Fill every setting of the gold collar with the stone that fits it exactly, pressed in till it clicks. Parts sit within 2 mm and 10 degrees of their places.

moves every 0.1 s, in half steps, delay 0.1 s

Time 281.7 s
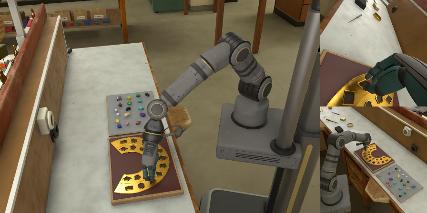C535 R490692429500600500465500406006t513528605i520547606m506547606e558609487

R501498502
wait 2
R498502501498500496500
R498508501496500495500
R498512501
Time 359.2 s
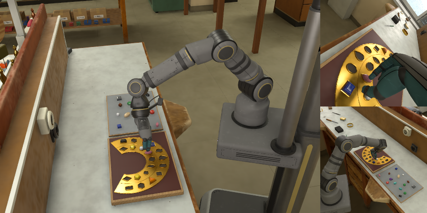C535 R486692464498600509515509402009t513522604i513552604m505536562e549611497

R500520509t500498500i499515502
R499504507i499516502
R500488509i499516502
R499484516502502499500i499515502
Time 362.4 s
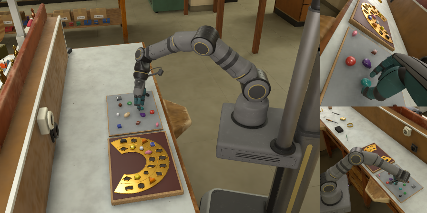C535 R476698535500600500469500405015t513520604i513559606m505536562e540618523

R501508502
R501504502
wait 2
Rt500503501i500494500
hold
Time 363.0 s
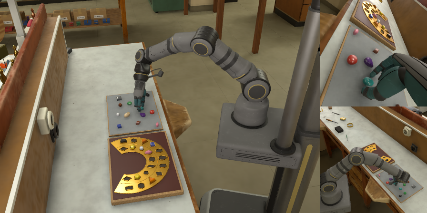C535 R476699535500600500469500405015t513520604i513559606m505536562e540618523

Rt500504500i500493499
Rt500506499i501492499
Rt500506500
Ri500495500
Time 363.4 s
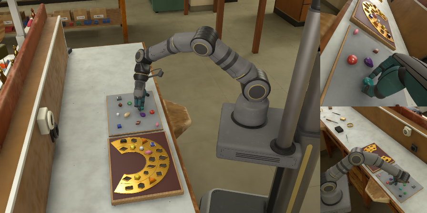C535 R476699536500600500469500405006t513525604i513551605m505536562e540618523

Rt500502499i500497499
Rt501505498i501494498m500500498
Rm500500497
Rt500508498i501492498
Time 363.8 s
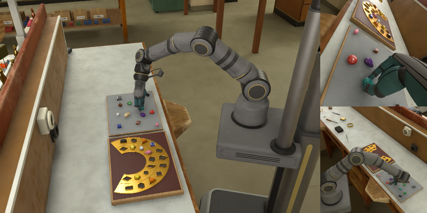C535 R476699535500600500469500405005t513526604i513550605m505536561e540618523

Rm500500497
hold
Rm500500497
hold
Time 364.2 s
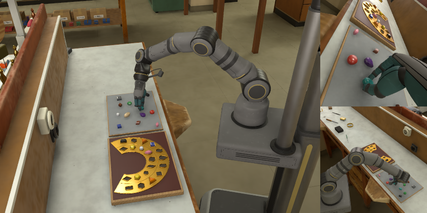C535 R476699535500600500469500405005t513526604i513550606m505536558e540618523

R501490502
R501472502m500501498
R501458493
R505458478500496500500
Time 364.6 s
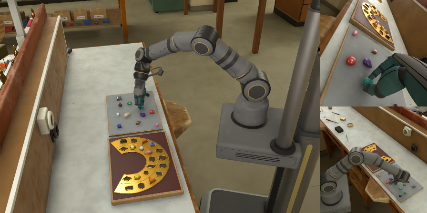C535 R476695535500600500469500405005t512526604i513550606m505537555e541617522

R512464455500494500500
R521468431500490500500
R528474408500490500500
R533484385500488500500
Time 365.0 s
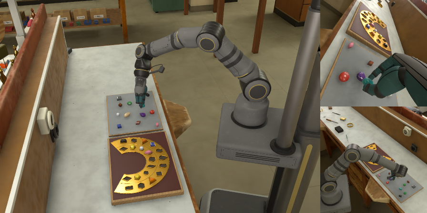C535 R479690525500600500474500404005t512526604i513550606m505538555e546611518

R536494373500488500500
R538498368500488500500
R539498367499490498500e541476461
R539498367499488498500e538480463
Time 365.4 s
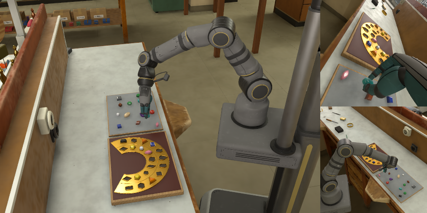C535 R486689502500600501480501402005t512526604i513550606m505538555e554605511

R538500368497488499500e533484467
R538504368498488501500e529488471
R537508375498490501500
R534510387500490500500
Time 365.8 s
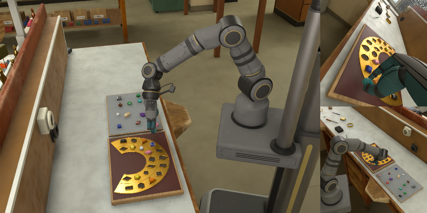C535 R492690478500600500487500401005t512526604i513550606m505538555e560602505

R527510410500490500500
R519512436499490498500
R510510464
R506506484
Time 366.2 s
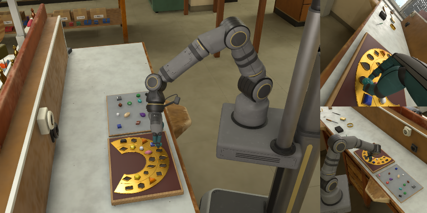C535 R496692465501600501493501400005t512526604i513550606m505538555e560603502

hold
hold
hold
R496502502495498503500
R496508502490498502500
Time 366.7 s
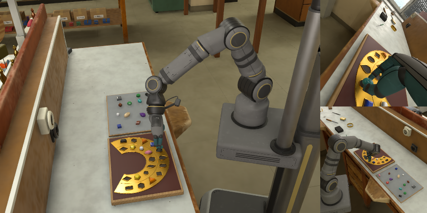C535 R497692464501600500493500400005t512526604i513550606m505538555e560603502

R496512502
R498514501
R498512501t501507499
R501512502
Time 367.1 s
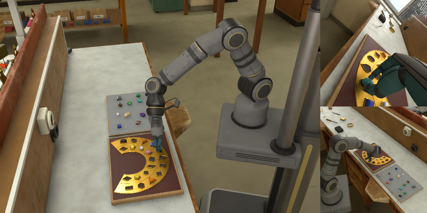C535 R496694464500600496494496400005t512526604i513550606m505538555e558604502

hold
hold
hold
R498500501t501504499i501496499
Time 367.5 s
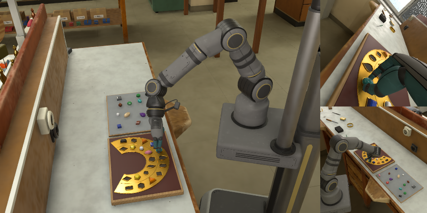C535 R496695464500600496494496400005t513526605i513550606m505538555e558604502

Rt501500500i500499500
R499498503t500499500i500501500
Rt500498500i500502500
R500494504t500498500i500502500
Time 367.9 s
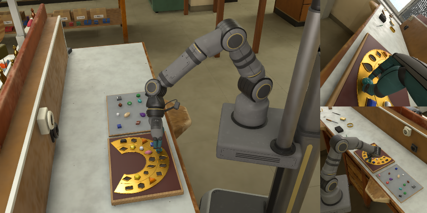C535 R496695464500600496494496400008t513524605i513552606m505538555e558604502

R499492503t500497500i500503500
R499480503509500500500t500495500i500506500m500499502
R499474503515500500500t500497499m500499503
R500476515522500499500
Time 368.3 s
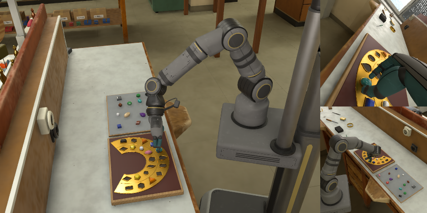C535 R496692465500600500494500400014t513520605i513557606m505537557e559603502

R499486527523500498500m500500502
R499494527m500500502
R500498515508500498500t500501500
R501500506m500500502
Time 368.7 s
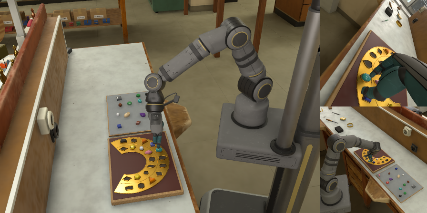C535 R496691468500599510494510401015t513520604i513558606m505536559e561602502

Rm500500502
hold
Rm500500502
R499504503
R500510504
R499514503
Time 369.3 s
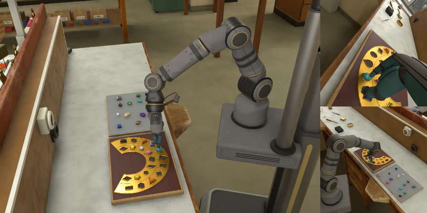C535 R496691469501599511494511401014t513521604i513558606m505536562e561603502

R499516503
R499520503
R499522503i499501499
R500524504
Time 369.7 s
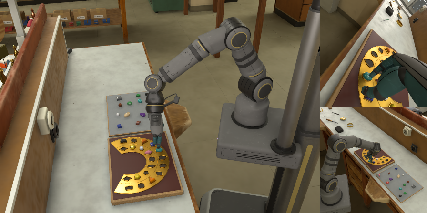C535 R496692468500600509494509401013t513521604i513557605m505536562e560603502

R500524504i499502500
R499522507
Ri499504502
Ri499504503
Ri500505503
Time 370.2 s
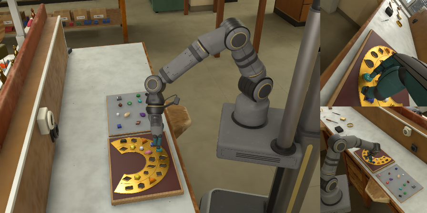C535 R496693468500600509494509401012t513521604i513555603m505536562e560603502

hold
R499520507t500498500i500508502
R499504507i499509502
R498488510i499509502
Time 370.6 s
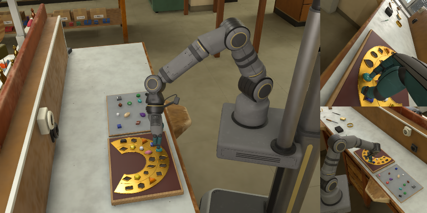C535 R496692468500600509494509401014t513520604i513557605m505536562e560603502

R496482520504504498500i499509502
R491482533500508500500i499507501
R486486560498512501500i500498499
R479490583498514501500i500495499
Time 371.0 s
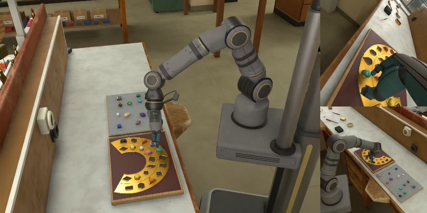C535 R495690473501600509490509401019t513519604i512564606m505536562e561602504

R472492606498516501500
R468496621496516500500e482504519
R466498631496516500500
R465500633496516500500
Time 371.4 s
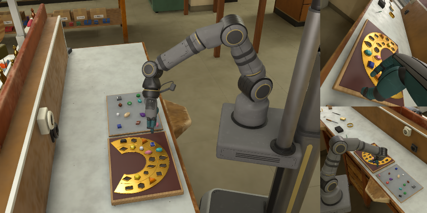C535 R489689493502600507481507402017t513519604i512561606m505536562e559603507

R466500635498516501500
R466500635498516501500
R466500635496516502500
R465500633496516502500
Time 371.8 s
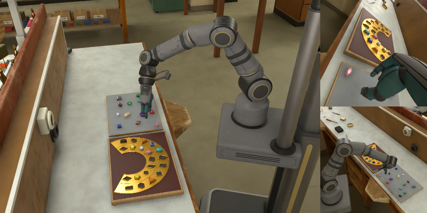C535 R484689513502600505472506404017t513519604i512560606m505536562e554605512

R465500633496516502500
R465500633498516501500
R466504635497518504500e455552554
R467508632497518504500
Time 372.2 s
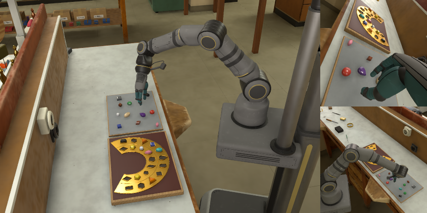C535 R477689540502600502462503408017t513519604i512560606m505536562e544614523

R470514620497516504500
R475518602498516501500
R483522576498514501500
R489522552499512503500
